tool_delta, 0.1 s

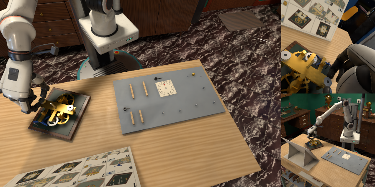R -386 594 282, 1 100 -1, -24 -1 -97, 10, tips 22 43 154, 25 86 157, 9 64 102, -14 59 90, -31 58 81. Base. Camera 661, 4 87 49, 100 -5 0

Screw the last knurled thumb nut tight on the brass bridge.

R501500501500500500505t497498500i504503500m500500499r500500500l501500499 B500500500
